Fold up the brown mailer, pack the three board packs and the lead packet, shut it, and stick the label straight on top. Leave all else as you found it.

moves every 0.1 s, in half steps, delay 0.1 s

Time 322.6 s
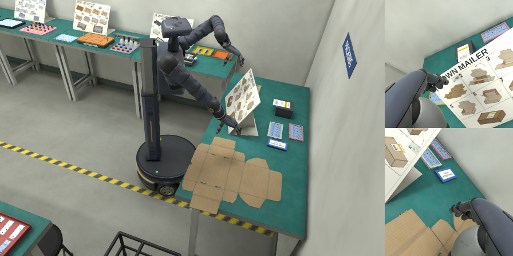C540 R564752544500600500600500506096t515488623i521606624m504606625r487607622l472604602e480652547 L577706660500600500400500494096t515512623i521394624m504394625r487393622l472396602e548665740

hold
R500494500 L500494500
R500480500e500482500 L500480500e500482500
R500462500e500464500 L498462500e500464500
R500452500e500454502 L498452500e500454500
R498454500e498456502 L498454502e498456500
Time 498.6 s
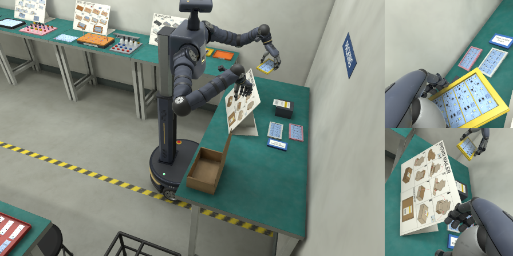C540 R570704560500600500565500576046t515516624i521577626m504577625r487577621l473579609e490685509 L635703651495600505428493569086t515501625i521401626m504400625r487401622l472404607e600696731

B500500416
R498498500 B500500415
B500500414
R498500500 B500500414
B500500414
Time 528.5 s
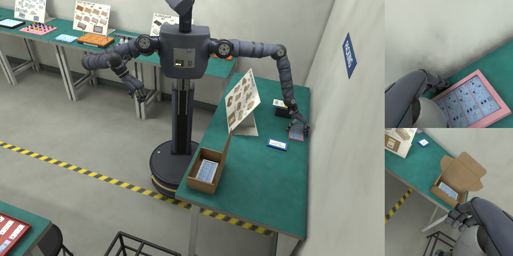C540 R439703550500600500593500464046t515516624i521577626m504577625r487577621l473579609e364685607 L687785592497600493404499526096t516512623i521399626m504395625r487393621l472397603e636669632

Lt499497501i500498500m500502501r501504500l500501500
Li500499500m500504501
Lt500492502i500503501m500506501r500502500
Lt500486503i500507502m500508501
Lt500501500i500499500m500503501
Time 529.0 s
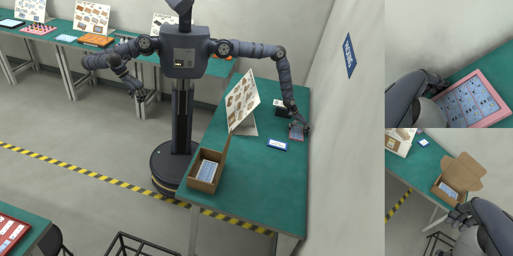C540 R439703550500600500593500464046t515516624i521577626m504577625r487577621l473579609e364685607 L687786592498600493404500526091t515504625i521401626m504395625r487396621l473401605e636670632

Lt500506499i500496499
Lt500501500r500505500l499500500
Lt500493502i500501501m500504501r500504500l499499500
Lt500486503i500505502m500506501r500502500
Lt500486502i500506502
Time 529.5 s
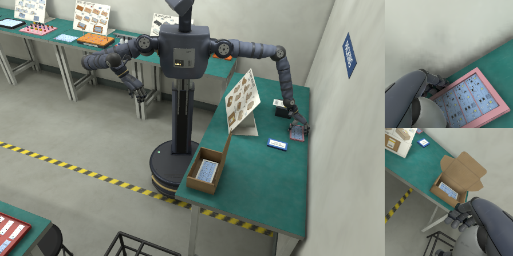C540 R439703550500600500593500464046t515516624i521577626m504577625r487577621l473579609e364685607 L687786592498600493404500526090t515502626i521400626m504395625r487400621l472401605e636670632

Lt500489501m500507501r500501500l500501500
Lt500491501i500506501r500502500l500501500
Lr500503501
Lt500490501r500503501
hold
hold
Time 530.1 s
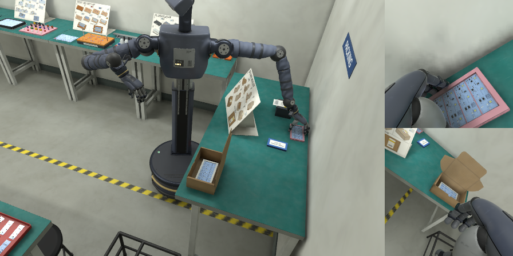C540 R439703550500600500593500464046t515516624i521577626m504577625r487577621l473579609e364685607 L687786592498600493404500526087t515502626i521401626m504398625r487401622l472402605e636670632

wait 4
L494502502
L494496502
L496486502
L498474502t501488501m500501500r500501500l500501501
L498460502
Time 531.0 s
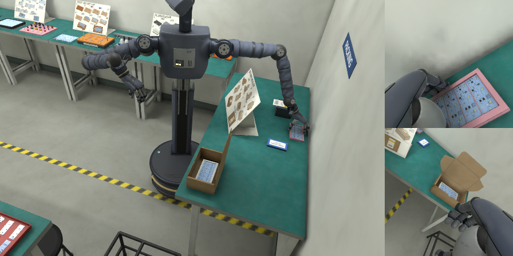C540 R439703550500600500593500464046t515516624i521577626m504577625r487577621l473579609e364685607 L687783592497600494404499526081t515499626i521404627m504401626r487402622l472402605e636667633

L494452494t500491501m500502500
L474466462496500500500t500496500i500499500m500503500r500501500l500501501
L451484429492500498500
L449492429492500498500t499510498i500494498m500504500r500504500l500504502
L474496464t499510498i500500498m500504500l500504502
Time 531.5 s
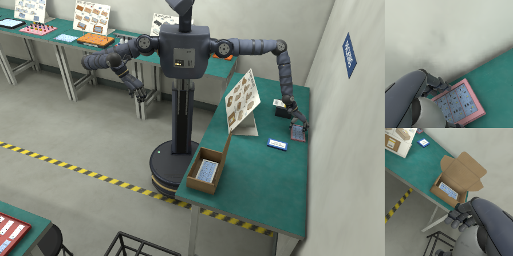C540 R439703550500600500593500464046t515516624i521577626m504577625r487577621l473579609e364685607 L679775580498599489404501526070t515491626i521407628m504404626r487404622l472405607e636662634

Lm500504500r500504500
L500500502t500500499i500503498m500504500r500504500
Lt500501500i500495499m500501500
L500500500t500493500i500498500m500503500
Lt500498500i500502500m500502500
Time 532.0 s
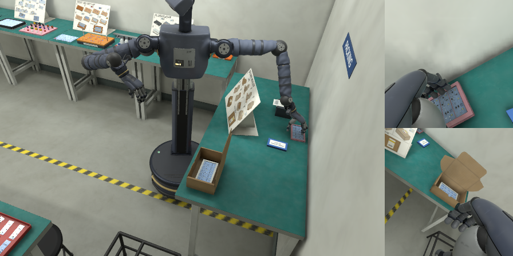C540 R439703550500600500593500464046t515516624i521577626m504577625r487577621l473579609e364685607 L678775580498599489404501526074t515497625i521406626m504409626r487410622l473409609e636663634

Lt500496500i500502500m500501500
Lt500505500m500496500r500497500l500496498
L508500508502500500500i500498500
L518502518t500505500
L524504526504500498500t500506500i500495500m500496500r500495500l499494497
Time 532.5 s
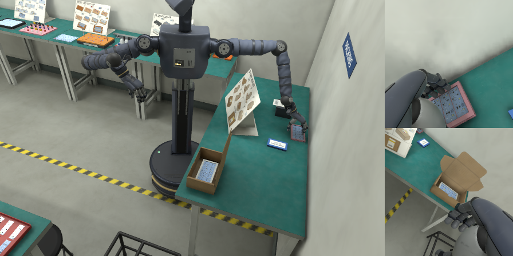C540 R439703550500600500593500464046t515516624i521577626m504577625r487577621l473579609e364685607 L680775581498599490404501526076t515499625i521407626m504407626r487407622l473409608e636662634

L526504526t500504500i500497500r500497500
L526504526504500500500t500507500i500494500m500493500r500493499l499493497
L526504526504500500500t500503500i500497500m500496500r500496499l499493497
L526504526504502498500t500507499i500494499m500493500r500493500l499491496
L524504524504502498500r500495500
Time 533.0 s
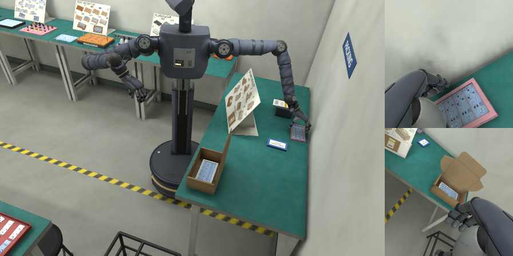C540 R439703550500600500593500464046t515516624i521577626m504577625r487577621l473579609e364685607 L687776589499600493404501527093t515507624i521399626m504399626r487398621l472400605e636663634

L518502518
hold
hold
hold
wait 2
L500500502
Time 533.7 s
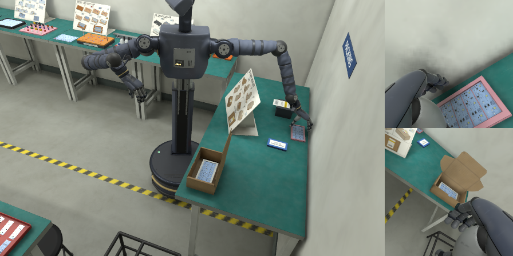C540 R439703550500600500593500464046t515516624i521577626m504577625r487577621l473579609e364685607 L689777591499600495404501527096t515511623i521396625m504396626r487395621l472398604e636663634

hold
hold
L500526502
L500548504
L498546502
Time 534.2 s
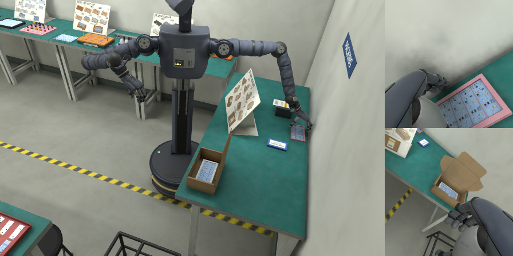C540 R439703550500600500593500464046t515516624i521577626m504577625r487577621l473579609e364685607 L689782592499600494404501527096t515511623i521396625m504396626r487395621l472398604e636667633

L500528500
L500514500
hold
hold
Lt500497501i500502501m500503500r500503500l500501501
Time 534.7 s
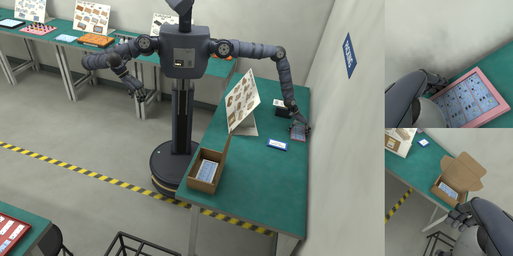C540 R439703550500600500593500464046t515516624i521577626m504577625r487577621l473579609e364685607 L689786592499600494404501527096t515511623i521396625m504395626r487395621l472398604e636671632

Lt500493502i500503501m500501500
Lt501488503i500505502m500501500r500505500l500503502
Lt501486503i500506502m500502501
Lt500487502i500506502
Lm500503500
